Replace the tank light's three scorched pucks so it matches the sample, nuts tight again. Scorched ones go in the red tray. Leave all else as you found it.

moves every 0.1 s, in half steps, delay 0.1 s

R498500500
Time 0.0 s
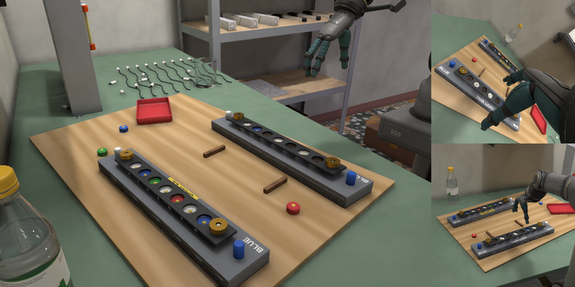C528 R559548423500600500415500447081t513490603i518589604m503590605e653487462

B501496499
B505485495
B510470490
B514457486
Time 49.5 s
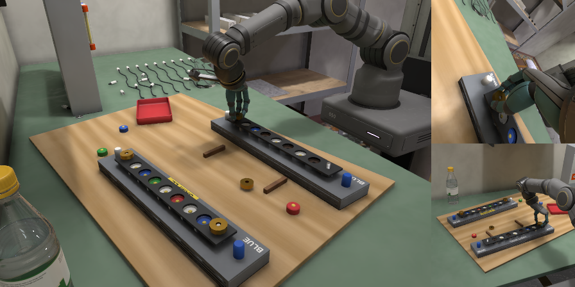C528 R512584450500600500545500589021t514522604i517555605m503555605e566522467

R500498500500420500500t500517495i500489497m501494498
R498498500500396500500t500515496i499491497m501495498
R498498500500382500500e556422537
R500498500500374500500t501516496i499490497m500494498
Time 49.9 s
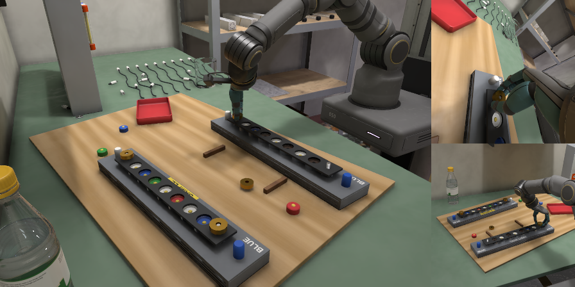C528 R512584450500600500495500600021t513522604i518555605m504555605e572512469

R500498500500372500500t501518494i500489496
R500498500500372500500t501521493i500487496m500493497
R500498500500372500500t502522493m500492497
R500498500500372500500
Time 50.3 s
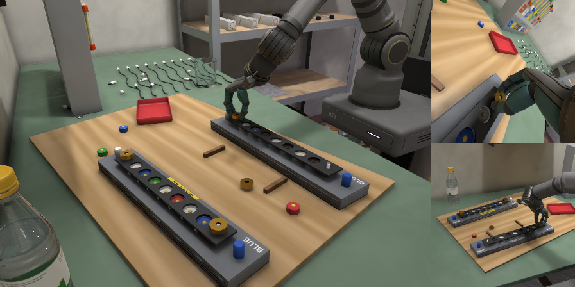C528 R512584450500600500425500566020t513522604i518554605m503555605e584499477

R502500500500374500500
R502500500500386500500
R502500502498400498500e511492551
R500500502498416498500
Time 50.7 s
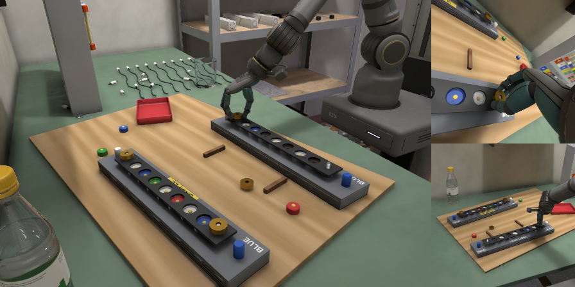C528 R512584449500600501400500495020t513523604i519555605m503555605e593493486

R498502502498426498500
R498502500500432500500t501520493i498486495m501492497e463526594
R498502500498436498500
R498500500498436498500
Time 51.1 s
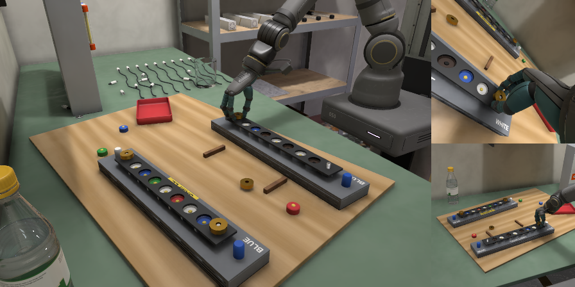C528 R513584449499600502413500450020t513522604i518555605m503555605e591494498

R498500502498434498500
R498500502498424498500
R498500502498414498500
R498498502498396496500
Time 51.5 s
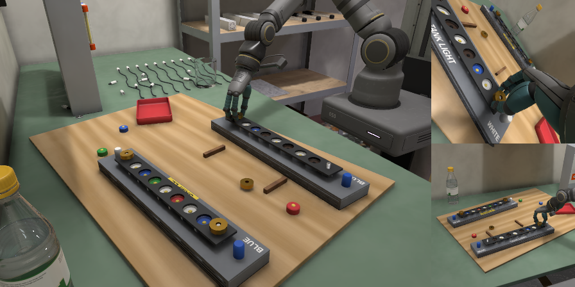C528 R513584449499600502443501418020t513522604i517554605m503555605e582506518

R498498502498384496500
R498500502498374496500
R498500502498372496500
R500500502500370496500
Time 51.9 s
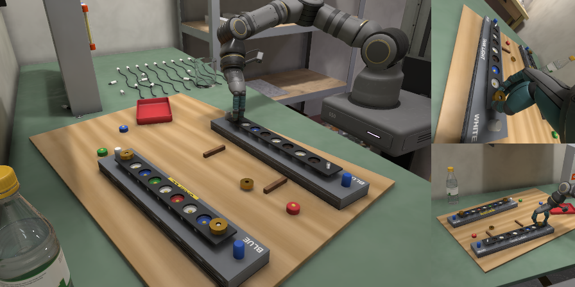C528 R513584450498600501512501401020t513522604i517554605m503555605e569529526

R500500502500372496500e436554387
R500500502500372498500
R500500502500380496500
R502498502502416496500
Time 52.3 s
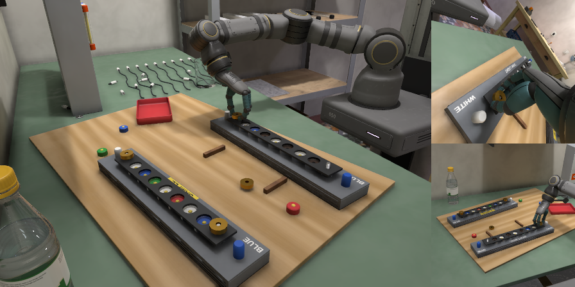C528 R512584450498600499580501440020t513522604i517555605m503555605e557539508

R502498500502458496500
hold
hold
Rt499519494i500488496m501493498
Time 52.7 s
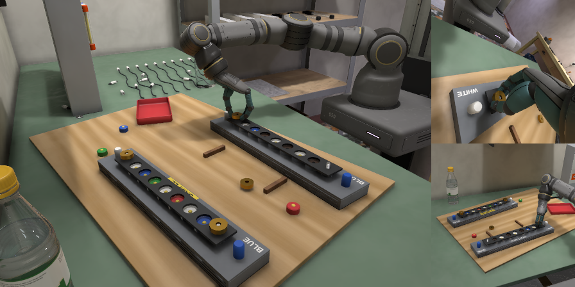C528 R512584450500600499593500464020t514522604i517554605m503555605e555541495

Rt500516496i500490497m501495498
R500498500500504500500t500505499i500497499m500498499
R498500498500510500500t501500500i499501500m499500500
R498500500500518500500t501499500i499502500m500501500
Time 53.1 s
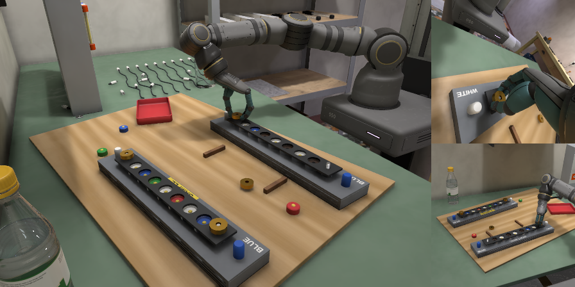C528 R512584450500600500593500463022t513520605i518555605m503555605e555541495

R500500500500530500500t500499500i500502500m500502500
R500500500500554500500t500498500i500502500m500503500e510496564
R500500500500580500500t500496500i500505500m500506500
R500498500500604500500t499496500m500505500
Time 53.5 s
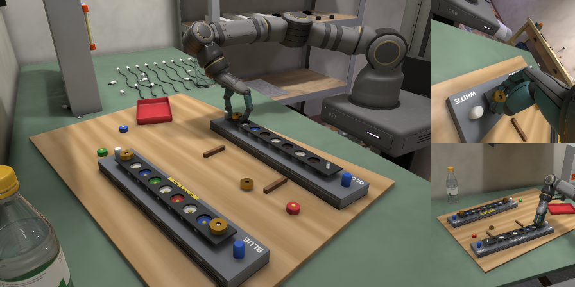C528 R512584450499600500581500442027t514518605i517558605m503558605e556540501

R500498500498620500500t499498500
R500498498498628500500t499500500e564454609
R500500498498630500500i501500500
R500500498498628500500
